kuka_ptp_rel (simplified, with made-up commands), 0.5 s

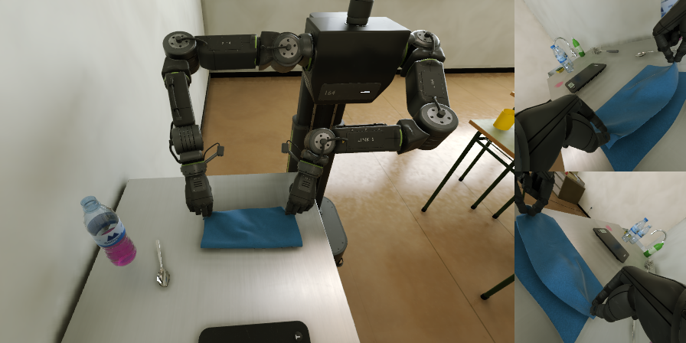R joints 35 94 -58 105 88 -28 -2, 451 -455 952, 3 1 -100, 97 23 3, 0, tips 12 31 105, 14 41 105, 5 38 53, -9 36 47, -18 35 43. L joints 72 -9 -93 82 35 -69 88, 456 -240 952, -3 -22 -98, -96 29 -3, 0, tips 13 -33 104, 14 -45 105, 6 -37 53, -8 -36 47, -18 -35 43. Torso joints 776. Camera 888 -363 1504, -73 6 -68, 7 100 1

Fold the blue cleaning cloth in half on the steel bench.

R: PTP_REL {A1 -2.24, A2 2.17, A3 -2.69, A4 2.44, A5 -3.18, A6 4.99, A7 3.43}
L: PTP_REL {A1 -1.68, A2 0.55, A3 -1.86, A4 3.04, A5 -2.52, A6 -1.29, A7 3.02}
